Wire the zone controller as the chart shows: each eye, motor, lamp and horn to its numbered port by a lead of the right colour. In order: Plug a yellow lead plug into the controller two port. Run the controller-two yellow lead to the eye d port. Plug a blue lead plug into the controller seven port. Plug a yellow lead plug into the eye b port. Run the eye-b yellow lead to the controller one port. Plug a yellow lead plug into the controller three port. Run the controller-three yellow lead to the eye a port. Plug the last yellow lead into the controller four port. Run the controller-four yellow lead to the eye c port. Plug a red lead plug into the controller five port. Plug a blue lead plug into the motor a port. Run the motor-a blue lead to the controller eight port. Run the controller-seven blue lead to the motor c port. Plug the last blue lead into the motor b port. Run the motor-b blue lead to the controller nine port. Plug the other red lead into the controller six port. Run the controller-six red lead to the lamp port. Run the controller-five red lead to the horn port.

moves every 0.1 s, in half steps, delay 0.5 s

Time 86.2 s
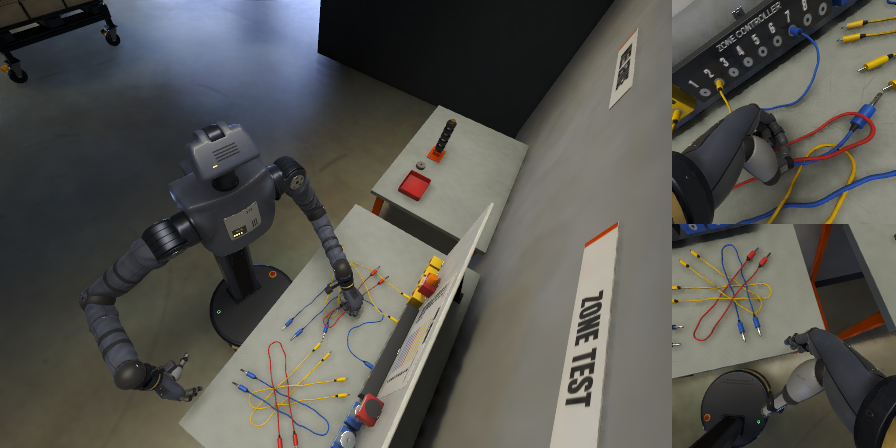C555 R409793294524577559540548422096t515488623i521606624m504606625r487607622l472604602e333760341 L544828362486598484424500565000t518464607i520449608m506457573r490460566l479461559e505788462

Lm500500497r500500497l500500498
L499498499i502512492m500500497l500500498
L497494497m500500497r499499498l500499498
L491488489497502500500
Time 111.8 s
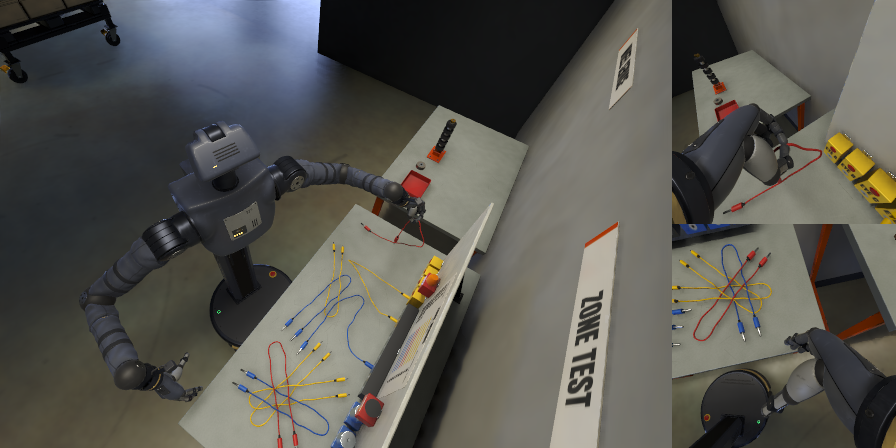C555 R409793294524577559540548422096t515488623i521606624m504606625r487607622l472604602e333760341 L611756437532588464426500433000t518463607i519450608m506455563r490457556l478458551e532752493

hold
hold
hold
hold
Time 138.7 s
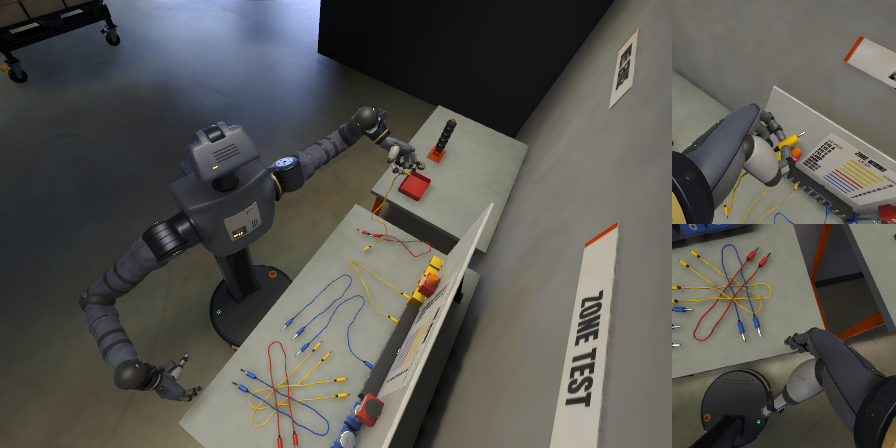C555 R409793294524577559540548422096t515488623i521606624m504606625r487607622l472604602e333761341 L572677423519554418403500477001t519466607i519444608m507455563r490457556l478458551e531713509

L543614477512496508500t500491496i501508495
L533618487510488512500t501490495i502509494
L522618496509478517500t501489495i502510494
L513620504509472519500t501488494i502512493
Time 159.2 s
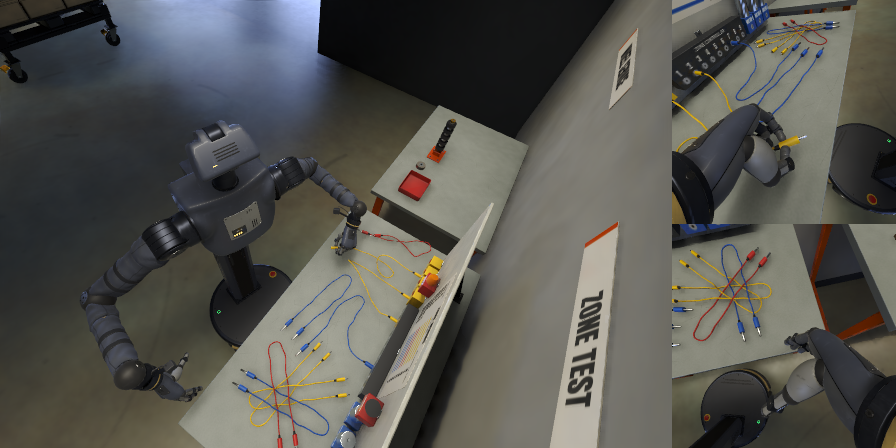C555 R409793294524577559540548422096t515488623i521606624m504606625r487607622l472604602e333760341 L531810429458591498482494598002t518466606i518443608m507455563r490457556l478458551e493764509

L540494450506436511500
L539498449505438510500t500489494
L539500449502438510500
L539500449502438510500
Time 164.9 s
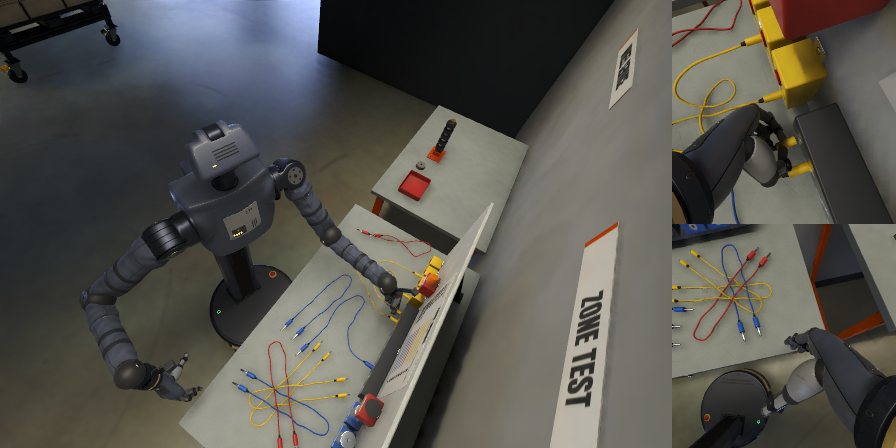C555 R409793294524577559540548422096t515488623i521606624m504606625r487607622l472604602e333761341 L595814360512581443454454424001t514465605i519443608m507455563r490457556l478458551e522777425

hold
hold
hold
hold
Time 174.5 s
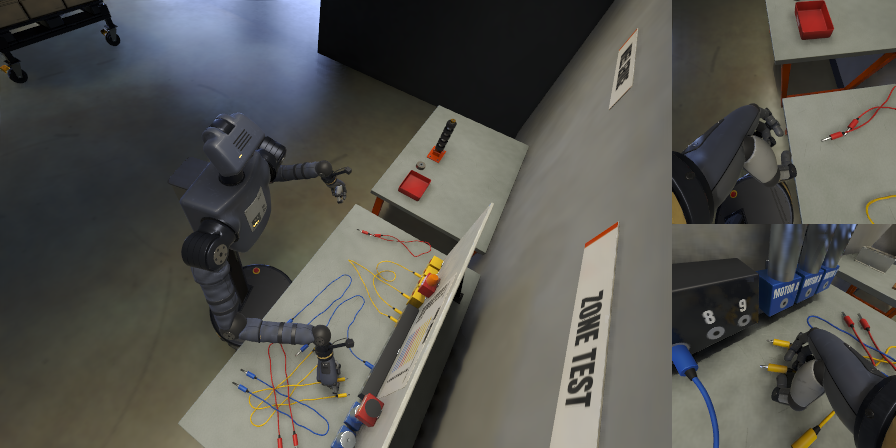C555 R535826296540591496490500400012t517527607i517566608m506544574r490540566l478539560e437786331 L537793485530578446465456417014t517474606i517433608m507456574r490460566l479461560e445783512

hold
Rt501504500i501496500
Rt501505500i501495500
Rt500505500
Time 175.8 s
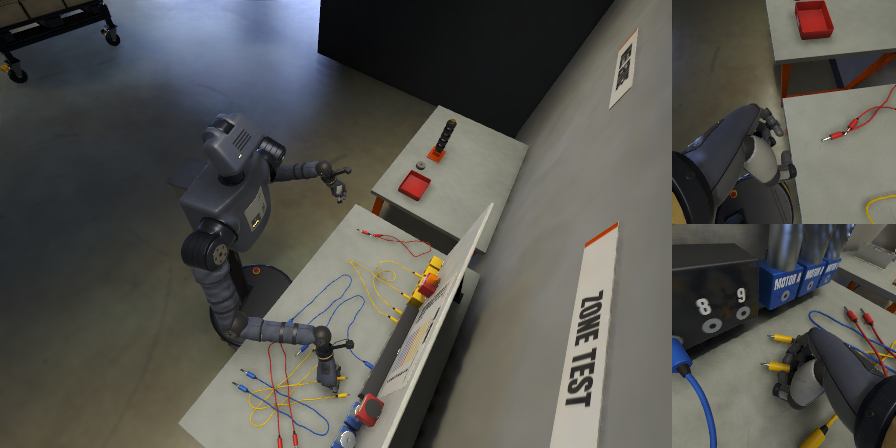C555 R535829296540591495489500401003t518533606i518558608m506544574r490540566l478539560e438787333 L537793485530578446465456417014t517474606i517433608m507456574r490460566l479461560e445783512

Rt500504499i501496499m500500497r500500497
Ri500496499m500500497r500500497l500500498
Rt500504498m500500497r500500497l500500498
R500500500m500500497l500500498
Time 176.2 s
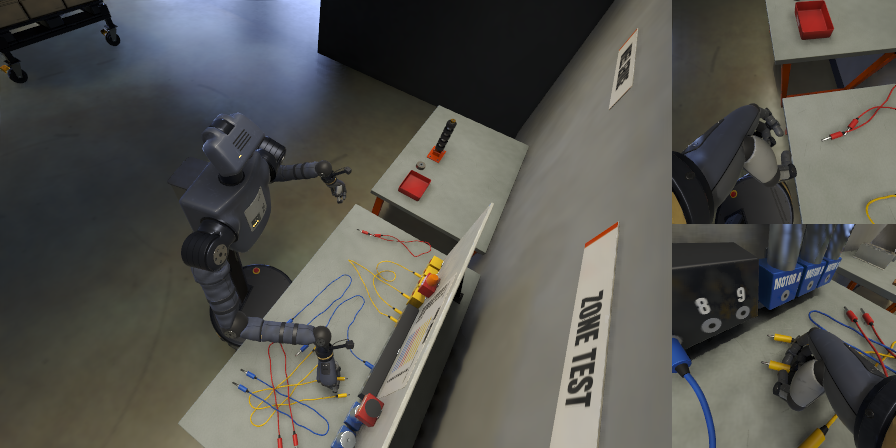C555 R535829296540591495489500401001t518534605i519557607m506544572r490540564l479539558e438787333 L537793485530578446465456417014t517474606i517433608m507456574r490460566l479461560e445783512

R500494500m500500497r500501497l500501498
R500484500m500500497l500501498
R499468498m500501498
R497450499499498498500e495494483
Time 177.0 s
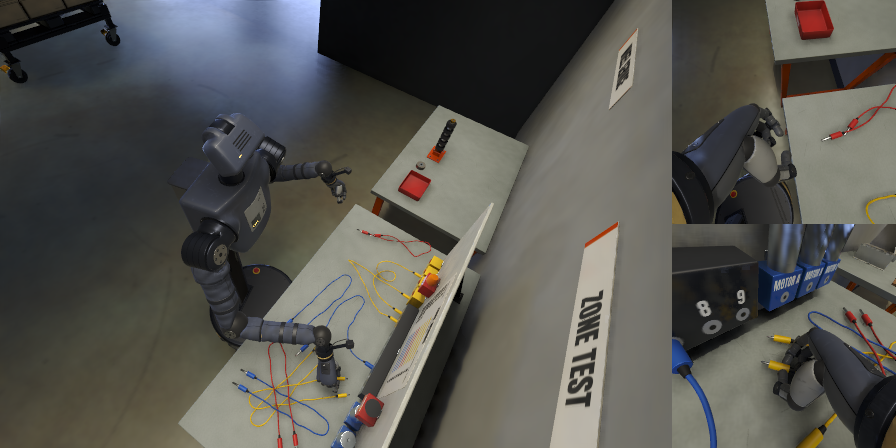C555 R535827296540591495489500401001t518534606i518557608m507544565r490541557l479540552e437787332 L537793485530578446465456417014t517474606i517433608m507456574r490460566l479461560e445783512

R479394492500488492500t500507496i502492496e477482461
R479394492501488489500t500508496e482480464
R476394491501486489500t501510495i502491495e487480464
R476392491501486489500t500511494i501490494e491478465
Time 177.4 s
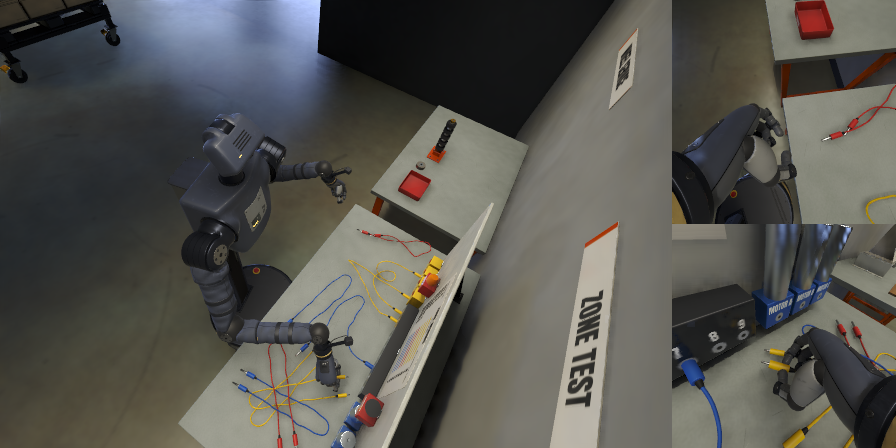C555 R533814295543590497493500400002t518534606i518557608m506545563r490542556l478541551e435785328 L537793485530578446465456417014t517474606i517433608m507456574r490460566l479461560e445783512

R479390492501486489500t501511494e500476465
R479388492503488489500t501512494i502489494e506474465
R479386492502486487500t500508496i501492496e510472464
R479382492502486485500t500507497i501493497e516468464
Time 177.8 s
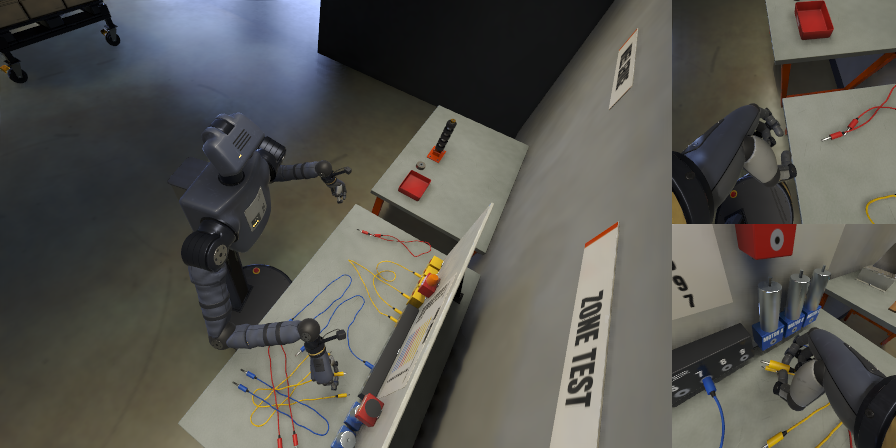C555 R529791294550587500501500400001t518534606i519557608m506545563r490543556l478542551e430782321 L537793485530578446464456417014t517474606i517433608m507456574r490460566l479461560e445782512

R479380492504486484500t500506497i499494497e524464463
R479376492504484484500
R479376494504484484500i501494497
R481376493504484484500t501507497i502493497e536444460
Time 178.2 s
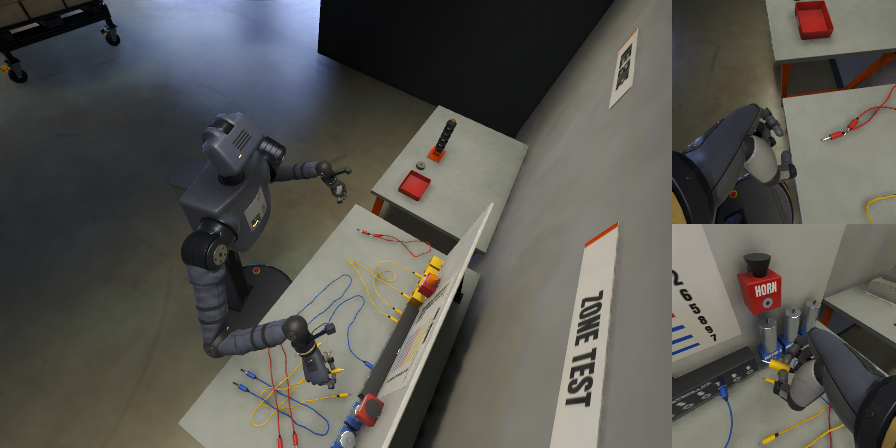C555 R524768292556582506511500401001t518534606i519556607m506545563r490543556l478542551e430777314 L537793485530578446464456417014t517474606i517433608m507456574r490460566l479461560e445782512

R481374491505486484500t501509496i502492496e508422439
R479374492505486484500t501510495i502491495e473398425
R477376493506484486500t501511494i501490494e452388425
R477376493508484485500t501512493i501488493e468398445
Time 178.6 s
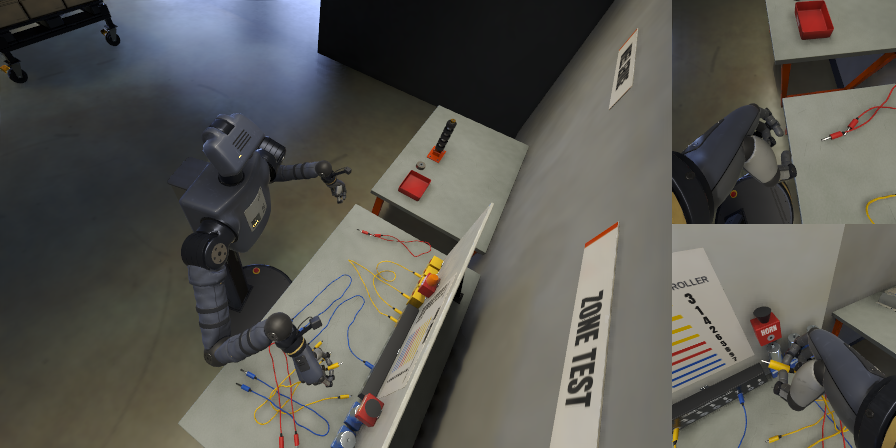C555 R520742291564575514522500402001t518534606i518556608m506545563r490543556l478542551e434770306 L537793485530578446465456417014t517474606i517433608m507456574r490460566l479461560e445783512

R479374492507484483500t501512494
R483374493507484483500i501489494e502420474
R483376493508486485500e495416476
R479378492508486485500
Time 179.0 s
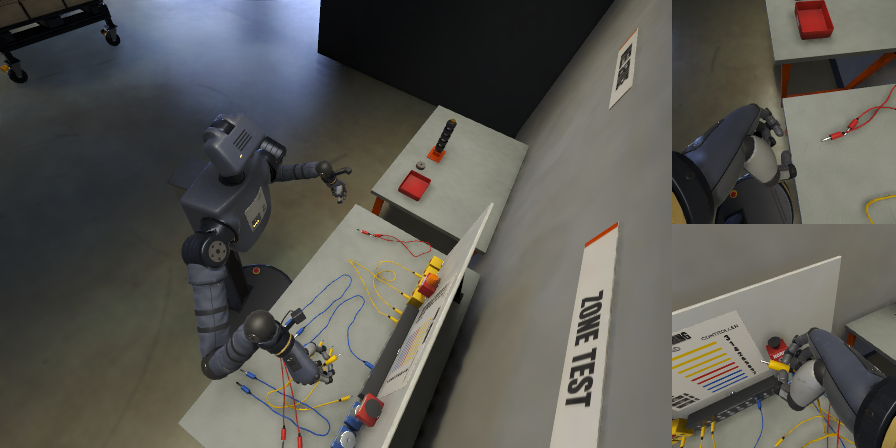C555 R516715290571567524532500405001t518534606i520556608m506545563r490543556l478542551e436753294 L537793485530578446465456417014t517474606i517433608m507456574r490460566l479461560e445783512

R477382493508486485500
R481388493508486485500
R486396496509488487500
R486402496507488489500e520432502 Le502500499
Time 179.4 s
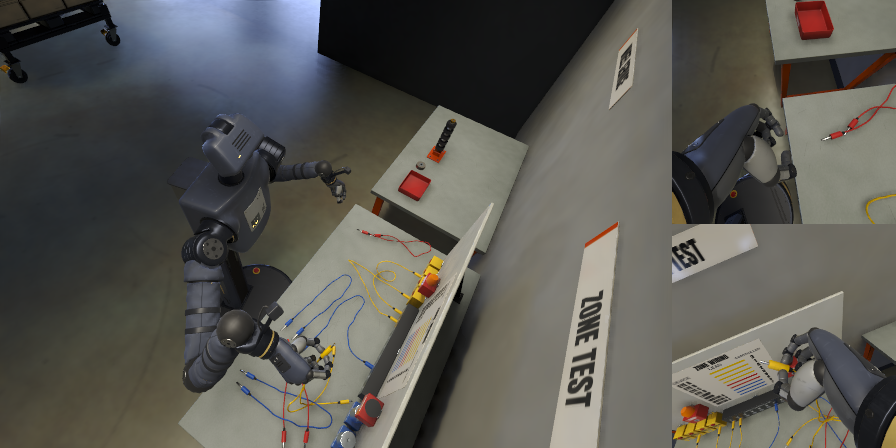C555 R512688289574557535543500410001t518534606i520556608m506545563r490543556l478542551e433734284 L537793485530578446465456417014t517474606i517433608m507456574r490460566l479461560e445783512

R486404496507490489500e516428505
R481402493507490487500
R482404495509490487500
R486406496509490489500
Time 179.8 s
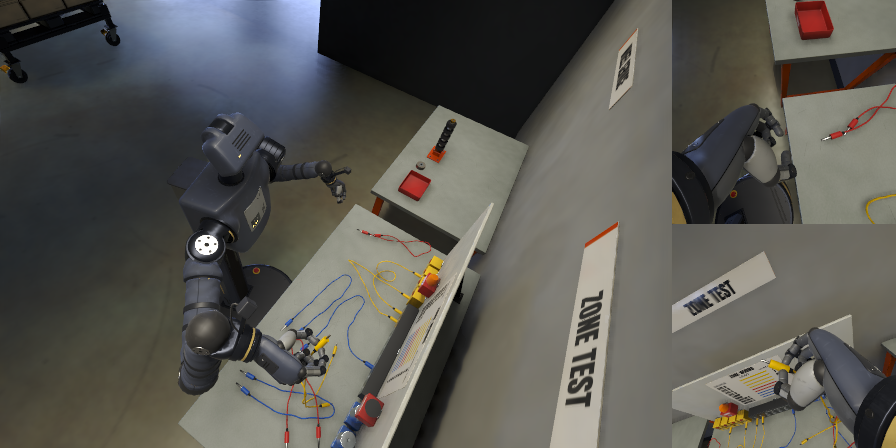C555 R507662288575547546552500415001t518534606i519556608m506545563r490543556l478542551e437717282 L537793485530578446464456417014t517474606i517433608m507456574r490460566l479461560e445782512

R488406495507488489500
R486406496507488489500
R484404496509490489500
R482406497510492491500
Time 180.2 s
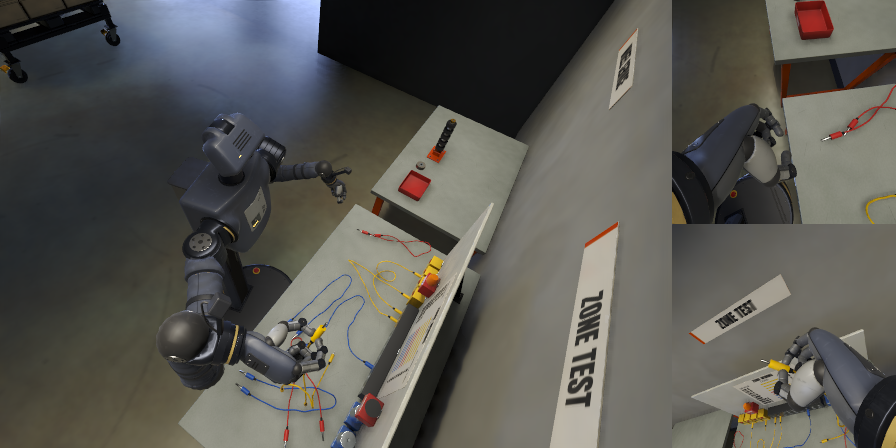C555 R504641287574539555559501420001t518534606i519556608m506545563r490543556l478542551e442702284 L537793485530578446464456417014t517474606i517433608m507456574r490460566l479461560e445783511

R484416496508492491500
R488428495506492492500
R494448495505496494500
R495468497505498496500
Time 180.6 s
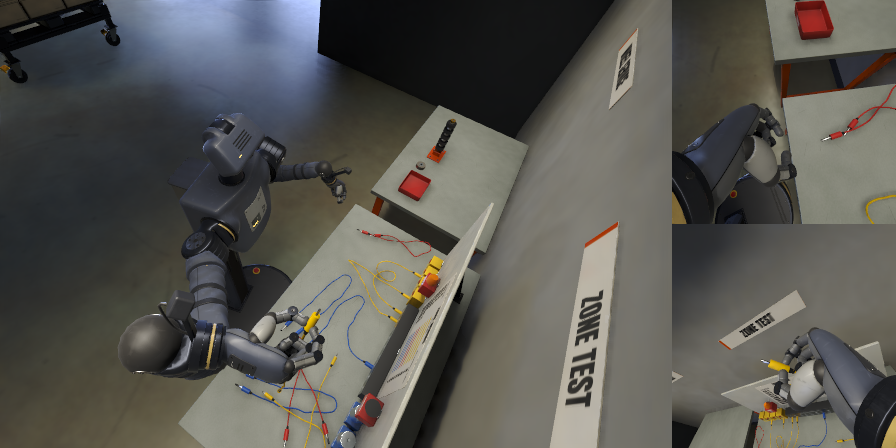C555 R501620286571530564567501425001t518534606i519556608m506545563r490543556l478542551e448685289 L537793485530578446465456417014t517474606i517433608m507456574r490460566l479461560e445783511

R497486499t502510495i502491495
R499494498t502507497i501494497
Rt502506497i501495497
Rt501506497
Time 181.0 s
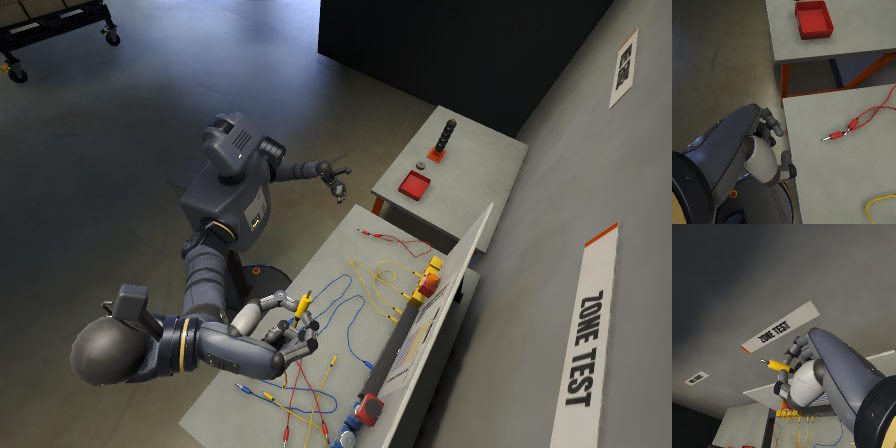C555 R498602285568522570572500430001t518534606i519556608m506545563r490543556l478542551e446667298 L537793485530578446465456417014t517474606i517433608m507456574r490460566l479461560e445783511

hold
hold
hold
hold
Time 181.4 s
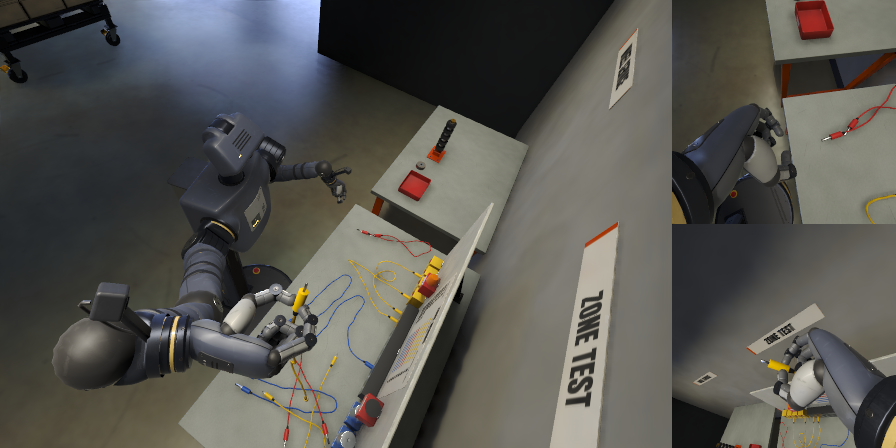C555 R497598285567520571573501431001t518534606i519556608m506545563r490543556l478542551e444662301 L537793485530578446465456417014t517474606i517433608m507456574r490460566l479461560e445783511

hold
hold
hold
hold
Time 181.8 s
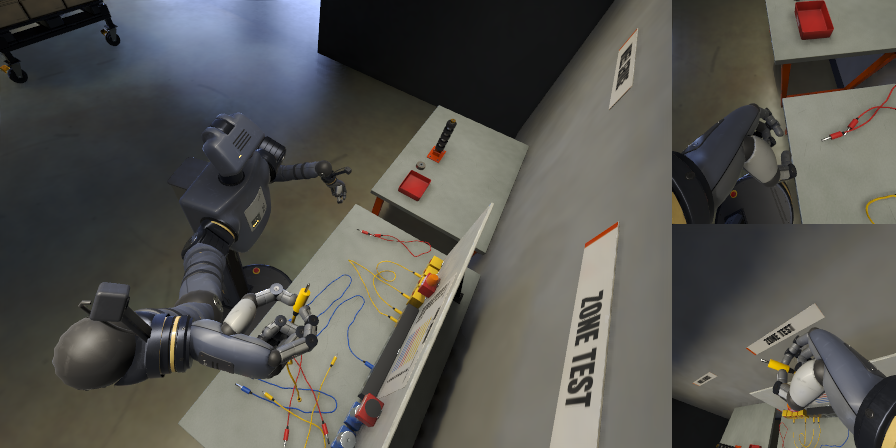C555 R497598285567519571572501431001t519534606i519557608m506545563r490543556l478542551e444662301 L537793485530578446465456417014t517474606i517433608m507456574r490460566l479461560e445783511

hold
hold
hold
hold
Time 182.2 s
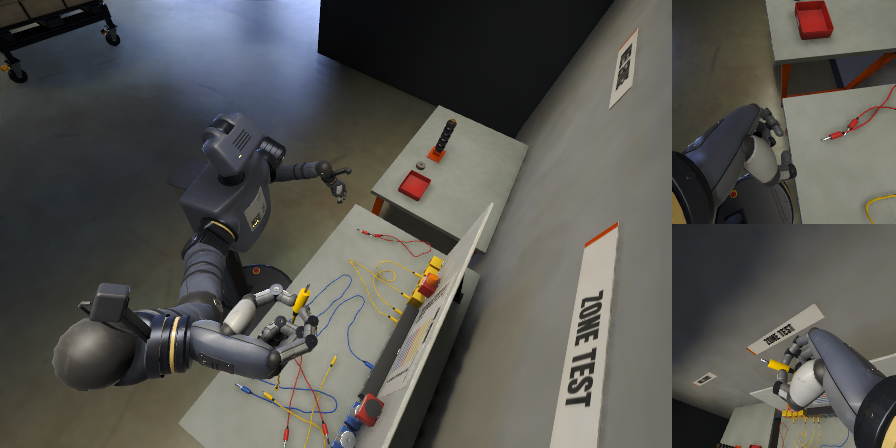C555 R497598285568519571572501431001t519534606i519557608m506545563r490543556l478542551e444662301 L537793485530578446465456417014t517474606i517433608m507456574r490460566l479461560e445783511

hold
hold
hold
hold
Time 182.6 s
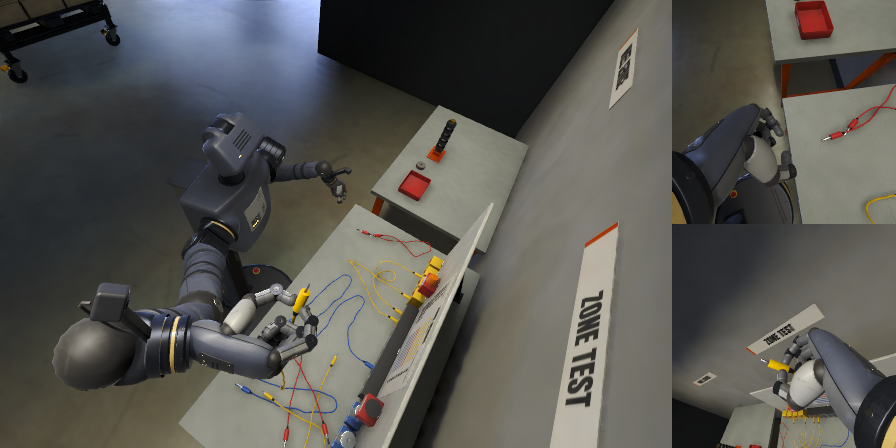C555 R497598285568519571572501431001t519534606i519557608m506545563r490543556l478542551e444662301 L537793485530578446465456417014t517474606i517433608m507456574r490460566l479461560e445783511

hold
hold
hold
hold
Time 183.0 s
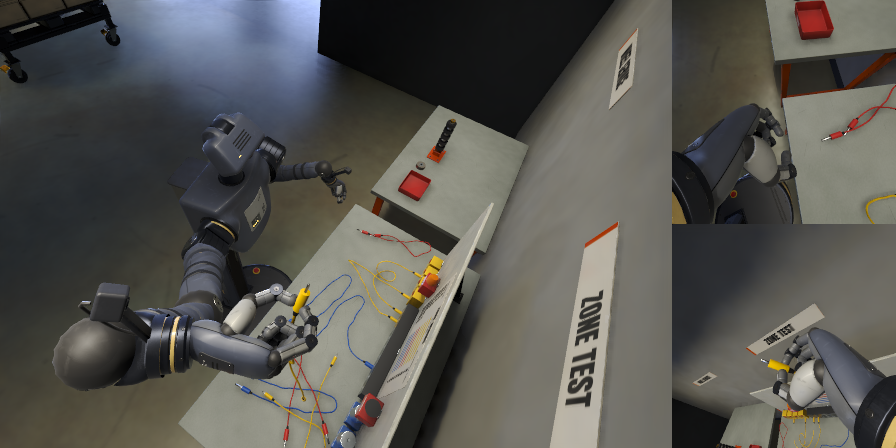C555 R497598285568519571572501431001t519534606i519557608m506545563r490543556l478542551e444662301 L537793485530578446465456417014t517474606i517433608m507456574r490460566l479461560e445783511

hold
hold
hold
hold
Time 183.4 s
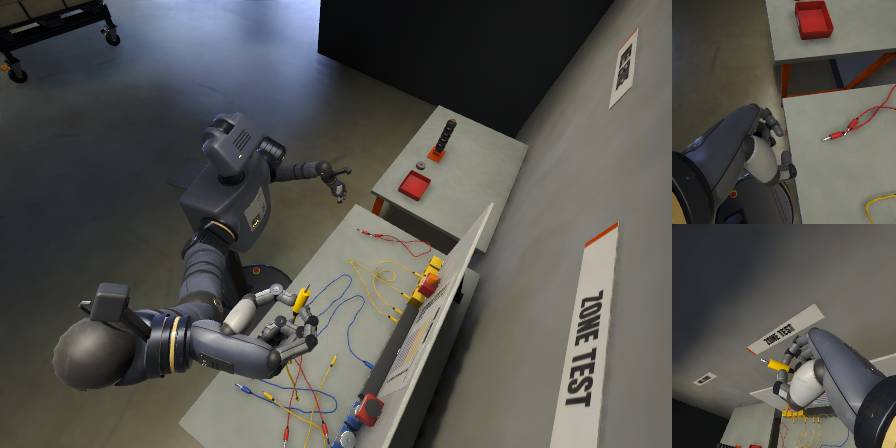C555 R497598285567519571572501431001t519534606i519557608m506545563r490543556l478542551e444662301 L537793485530578446465456417014t517474606i517433608m507456574r490460566l479461560e445783511

hold
hold
hold
hold
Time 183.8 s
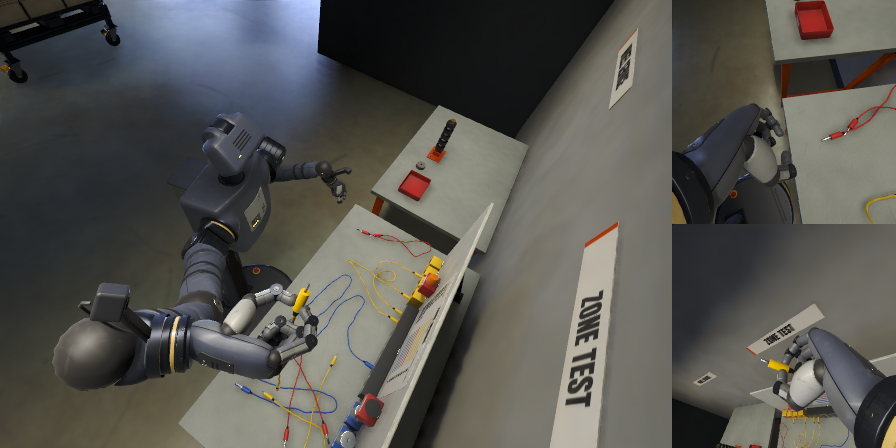C555 R497598285567519571572501431001t519534606i519557608m506545563r490543556l478542551e444662301 L537793485530578446465456417014t517474606i517433608m507456574r490460566l479461560e445783511

hold
hold
hold
hold
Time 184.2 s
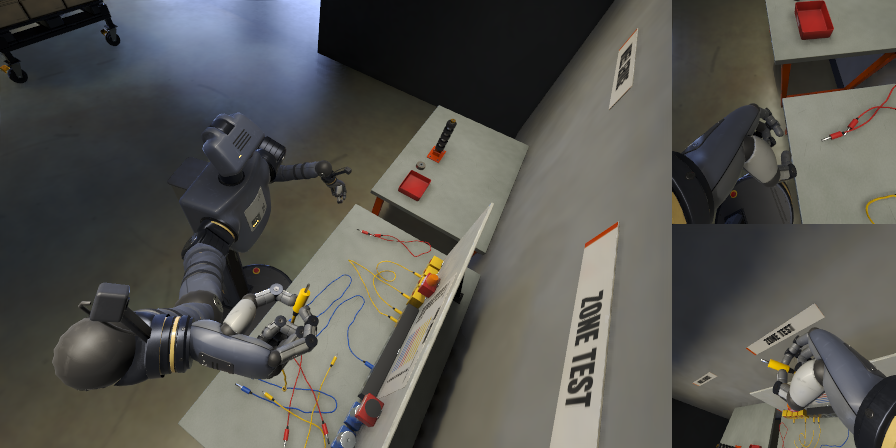C555 R497598285567519571572501431001t519534606i519557608m506545563r490543556l478542551e444662301 L537793485530578446465456417014t517474606i517433608m507456574r490460566l479461560e445783511

hold
hold
hold
hold
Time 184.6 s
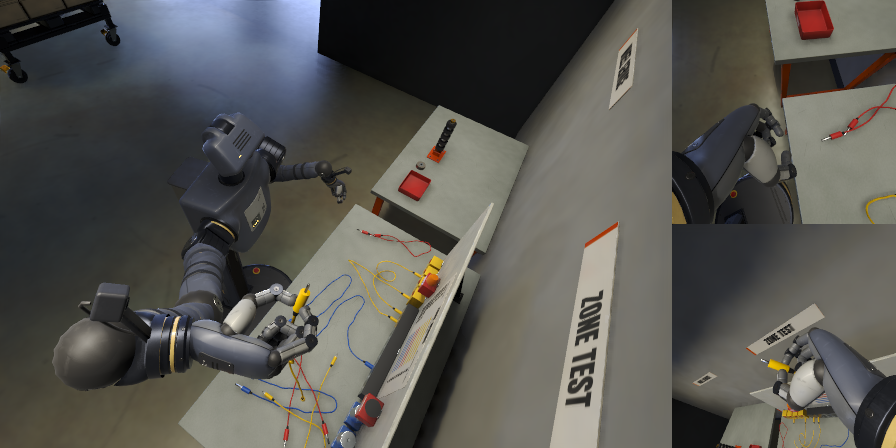C555 R497598285567519571572501431001t519534606i519557608m506545563r490543556l478542551e444662301 L537793485530578446465456417014t517474606i517433608m507456574r490460566l479461560e445783511

hold
hold
hold
hold
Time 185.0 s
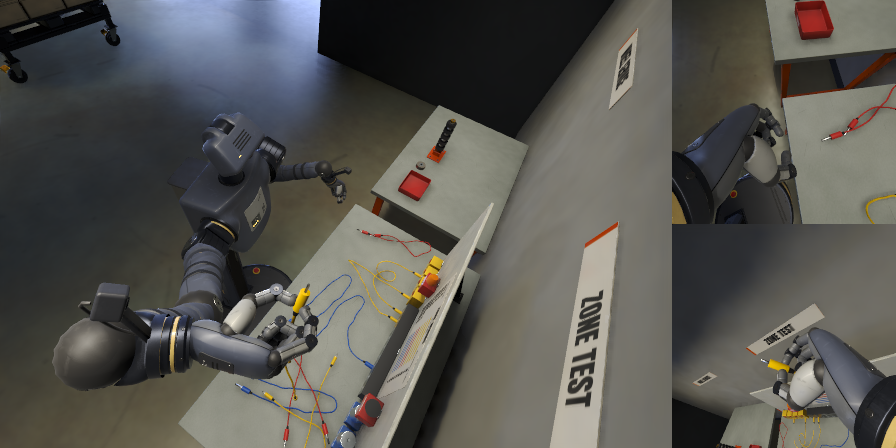C555 R497598285567519571572501431001t519534606i519557608m506545563r490543556l478542551e444662301 L537793485530578446465456417014t517474606i517433608m507456574r490460566l479461560e445783511

hold
hold
hold
hold
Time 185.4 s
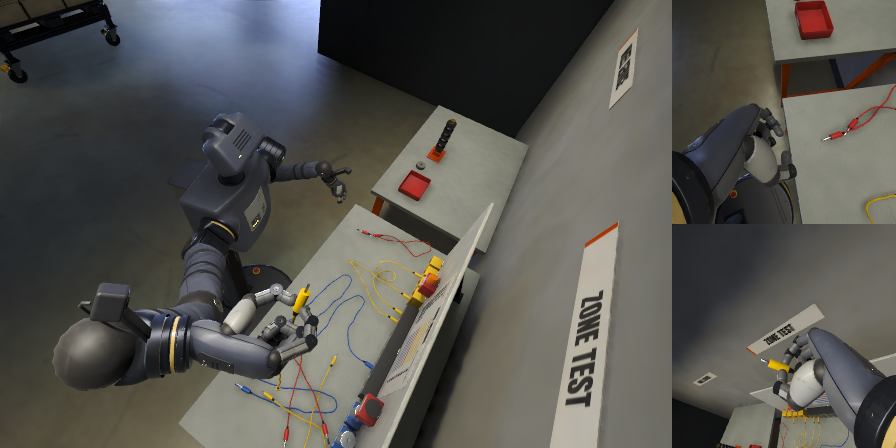C555 R497598285567519571572501431001t519534606i519557608m506545563r490543556l478542551e444662301 L537793485530578446465456417014t517474606i517433608m507456574r490460566l479461560e445783511

hold
hold
hold
hold
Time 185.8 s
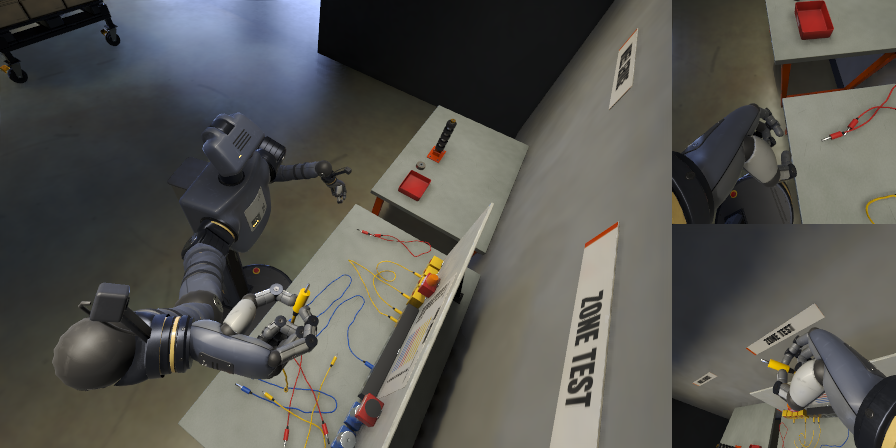C555 R497598285567519571572501431001t519534606i519557608m506545563r490543556l478542551e444662301 L537793485530578446465456417014t517474606i517433608m507456574r490460566l479461560e445783511

hold
hold
hold
hold
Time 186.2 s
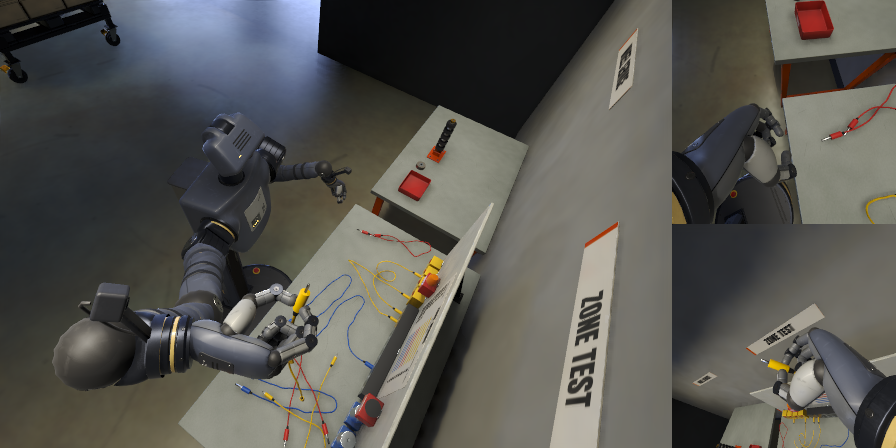C555 R497598285567519571572501431001t519534606i519557608m506545563r490543556l478542551e444662301 L537793485530578446465456417014t517474606i517433608m507456574r490460566l479461560e445783511

hold
hold
hold
hold
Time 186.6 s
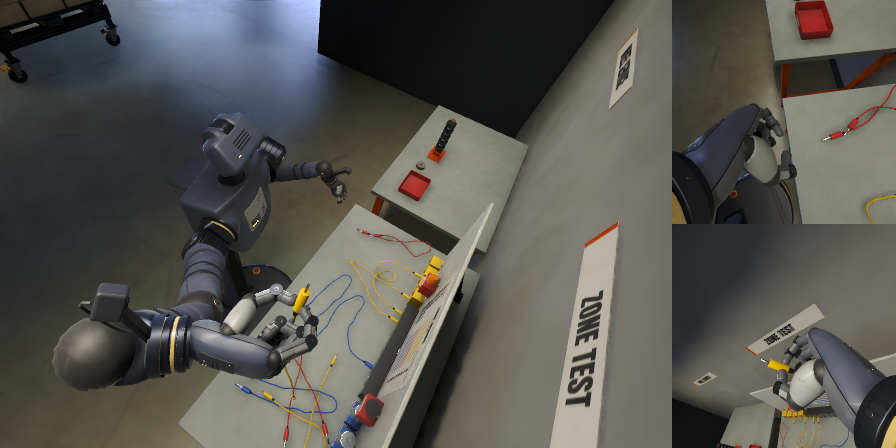C555 R497598285567519571572501431001t519534606i519557608m506545563r490543556l478542551e444662301 L537793485530578446465456417014t517474606i517433608m507456574r490460566l479461560e445783511

hold
hold
hold
hold
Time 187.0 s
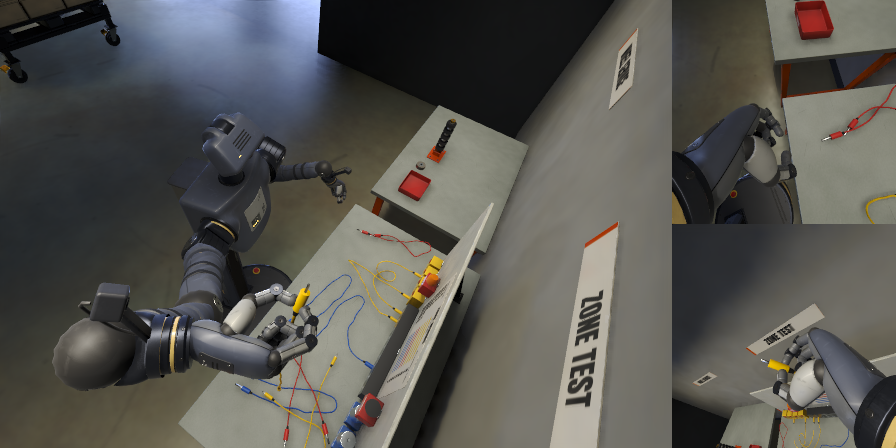C555 R497598285567519571572501431001t519534606i519557608m506545563r490543556l478542551e444662301 L537793485530578446465456417014t517474606i517433608m507456574r490460566l479461560e445783511

hold
hold
hold
hold
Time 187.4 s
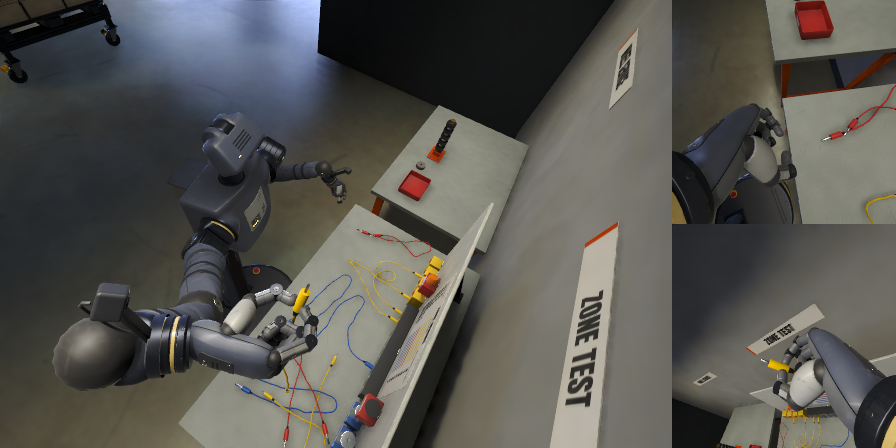C555 R497598285567519571572501431001t519534606i519557608m506545563r490543556l478542551e444662301 L537793485530578446465456417014t517474606i517433608m507456574r490460566l479461560e445783511

R505504509
R512510517498498501500
R524520530
R534528544497496503500
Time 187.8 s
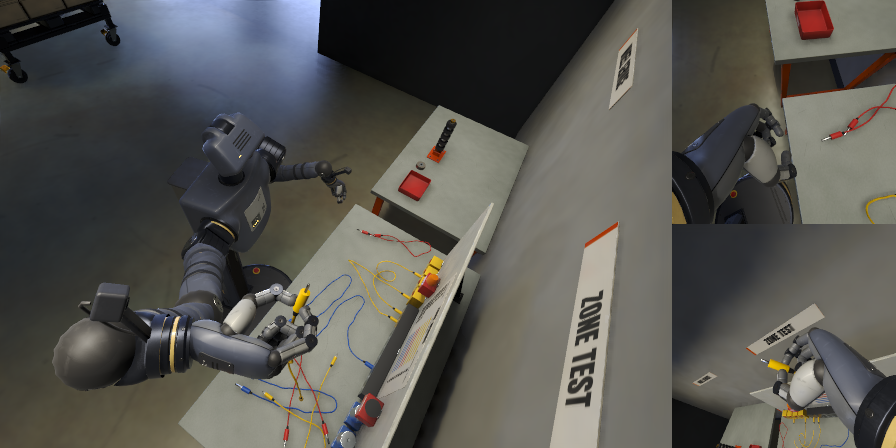C555 R497598285567519571572501431001t519534606i519557608m506545563r490543556l478542551e444662301 L537793485530578446465456417014t517474606i517433608m507456574r490460566l479461560e445783511

R542534556495496504500
R547538563495496504500t500507497i501493496e536548487
R548540567497496503500t500506498i501494497
R548540567497494503500t500507497i501493496
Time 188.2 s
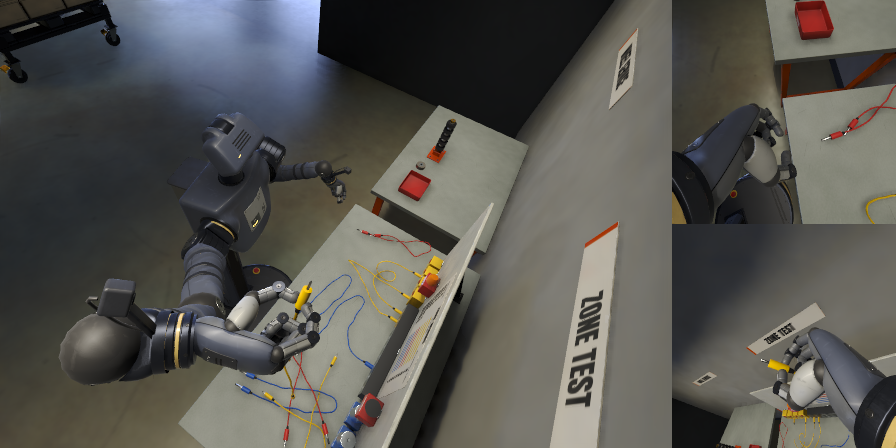C555 R498599287567520571573501431001t519534606i519557608m506545563r490543556l478542551e446664300 L537793485530578446465456417014t517474606i517433608m507456574r490460566l479461560e445783511

R548540567495494504500t500509496i501492496
R548540567495496504500t501507496i501493496
R548540567495496504500t501505497i501494497
R548540567495494504500
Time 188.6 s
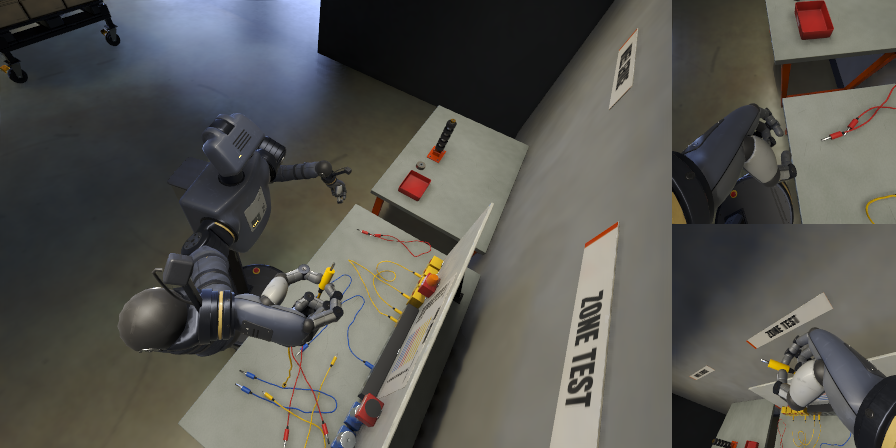C555 R507606298565523572574500433001t519534606i519556608m506545563r490543556l478542551e454674297 L537793485530578446465456417014t517474606i517433608m507456574r490460566l479461560e445782511

R548540567495494504500t500505498
R549540564495496504500
R549540564497496503500
R547542565495496504500
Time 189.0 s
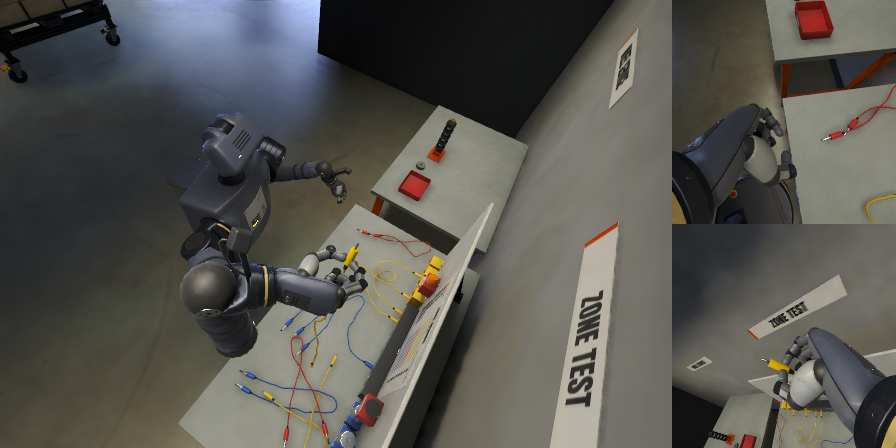C555 R517615312563527573576500435001t518535606i518556608m506545563r490543556l478542551e462682297 L537793485530578446465456417014t517474606i517433608m507456574r490460566l479461560e445782511

R542548560495496504500
R537558551494496506500
R526574536492496507500e504544492
R517590522490498507500e495556485
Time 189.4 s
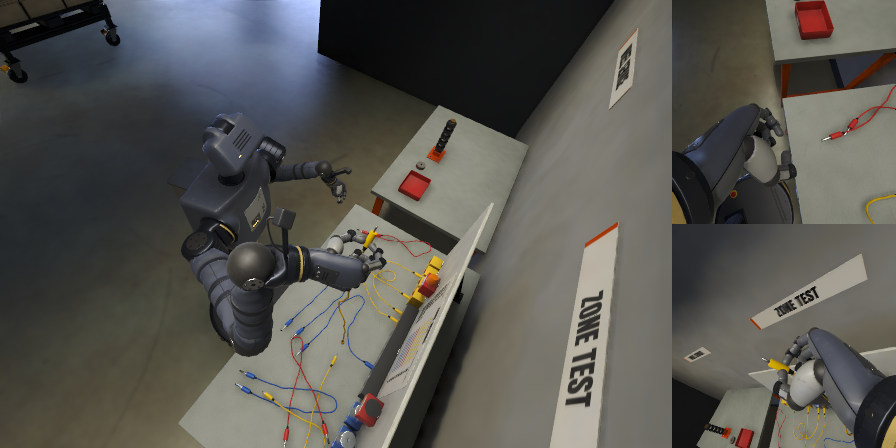C555 R528623326559531574578499438001t518534606i518556608m506545563r490543556l478542551e469689299 L537793485530578446465456417014t517474606i517433608m507456574r490460566l479461560e445782511

R507604515488498508500e490568482
R501610516486496509500t500507497i501493496e486572481
R500612527486492510500t501508496i502492495e483568484
R498610542488488510500t501510495i502490494
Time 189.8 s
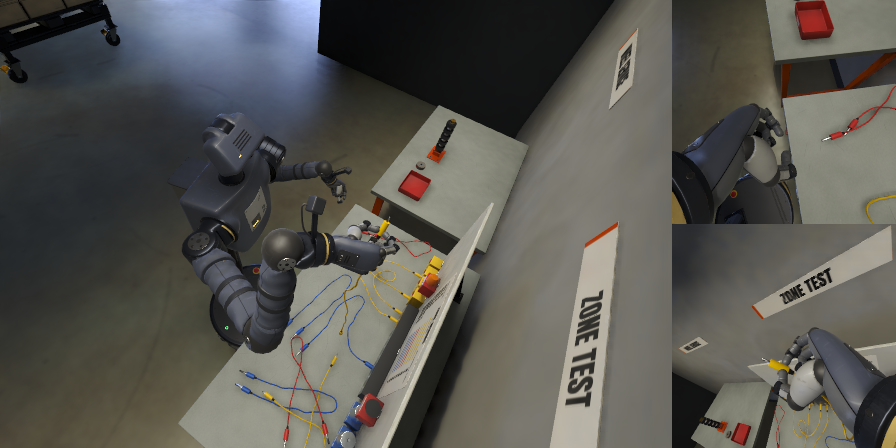C555 R537634339556536574580500440001t518534606i518556608m506545563r490543556l478542551e475695302 L537793485530578446465456417014t517474606i517433608m507456574r490460566l479461560e445782511

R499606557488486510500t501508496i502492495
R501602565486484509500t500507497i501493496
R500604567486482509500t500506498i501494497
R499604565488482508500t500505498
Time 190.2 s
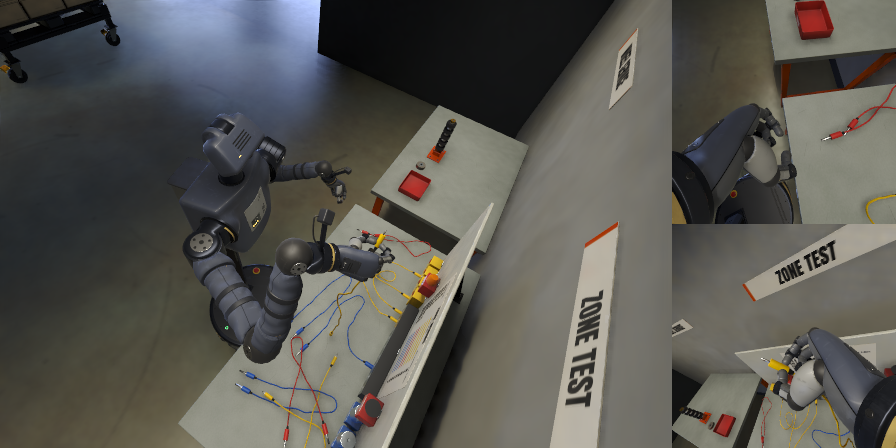C555 R539656343553545572581499441001t518534606i518556608m506545563r490543556l478542551e473709298 L537793485530578446465456417014t517474606i517433608m507456574r490460566l479461560e445782511

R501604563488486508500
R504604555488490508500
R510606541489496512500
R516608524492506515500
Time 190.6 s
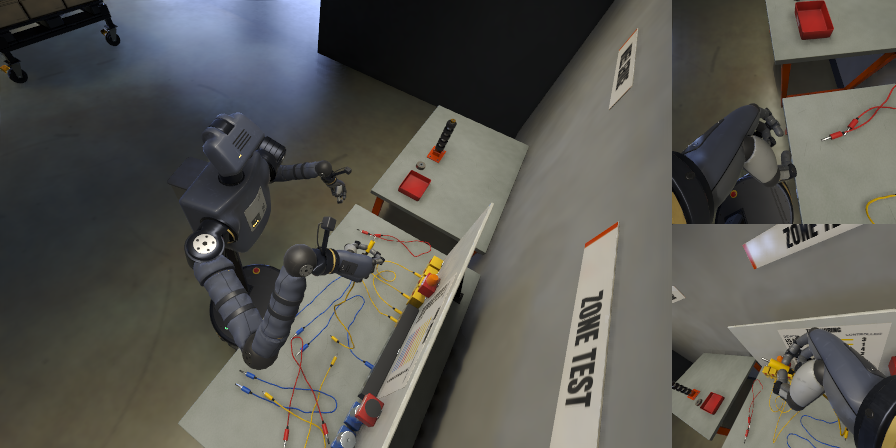C555 R539679355543555572586499449001t519534606i519556608m506545563r490543556l478542551e471722298 L537793485530578446465456417014t517474606i517433608m507456574r490460566l479461560e445782511

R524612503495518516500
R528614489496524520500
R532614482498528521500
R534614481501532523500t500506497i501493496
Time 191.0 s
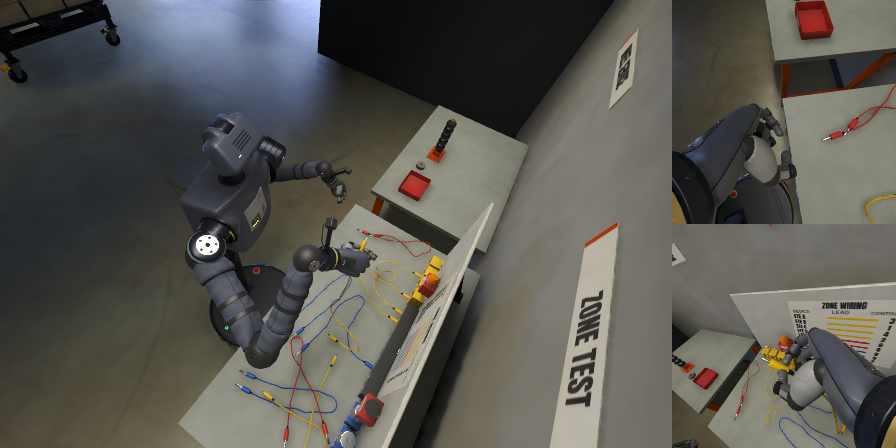C555 R539702368532564570591500458001t518534606i518556608m506545563r490543556l478542551e471733300 L537793485530578446465456417014t517474606i517433608m507456574r490460566l479461560e445782511

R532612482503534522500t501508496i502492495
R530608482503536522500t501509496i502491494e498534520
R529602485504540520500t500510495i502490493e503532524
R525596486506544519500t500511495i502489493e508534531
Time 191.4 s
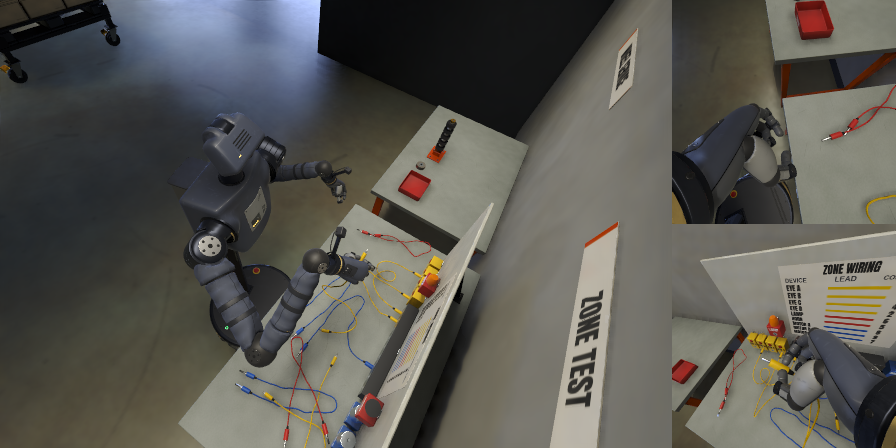C555 R543726369530570564586510449001t518534606i518556608m506545563r490543556l478542551e469743302 L537793485530578446465456417014t517474606i517433608m507456574r490460566l479461560e445782511

R522588489510550518500t501512494i503488493e512534538
R520580492512554517500
R519576492514556517500
R519576492515556514500t500510495i502490493
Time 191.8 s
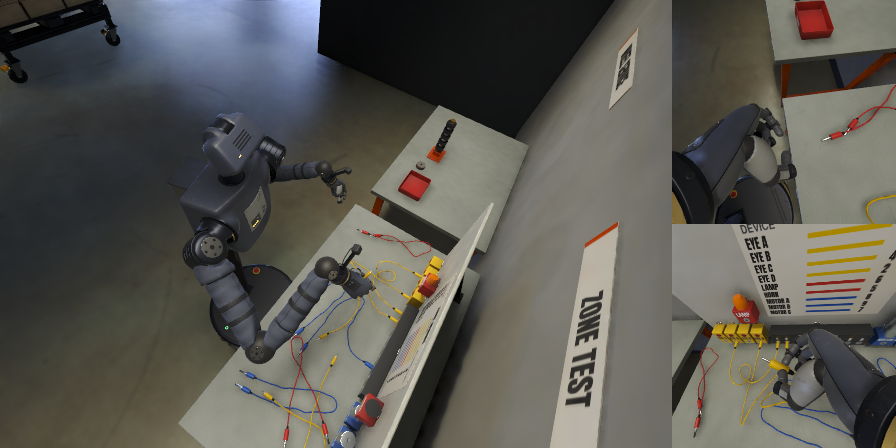C555 R550751365533574558568524431001t519534606i519556608m506545563r490543556l478542551e467751307 L537793485530578446465456417014t517474606i517433608m507456574r490460566l479461560e445782511

R518576490516556512500t501511495i503489493
R516576491518558511500t501512494i503488492
R519574492518558509500t501510495i501489493e509526550
R519574492519558507500t501512494i497488492e508522548
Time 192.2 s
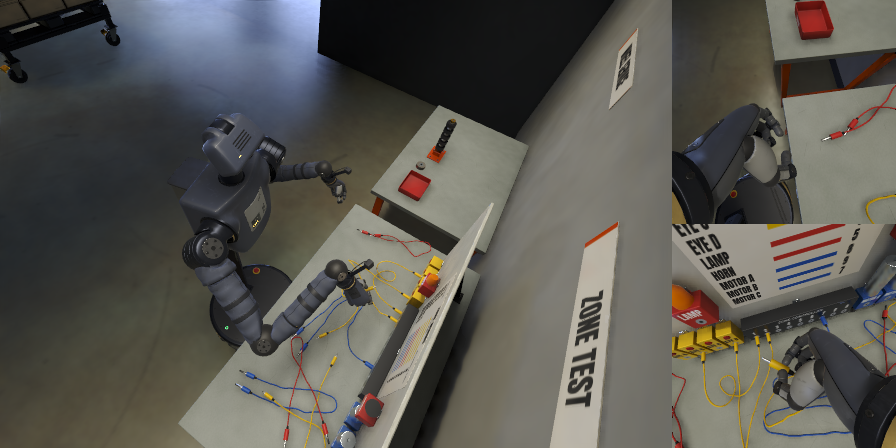C555 R556770362542576550536537414001t518534606i518556608m506545563r490543556l478542551e469758314 L537793485530578446465456417014t517474606i517433608m507456574r490460566l479461560e445783511

R520574492520558504500e504522547
R522572489520554502500
R527566485515544500500t502512493
R530560482510534499500
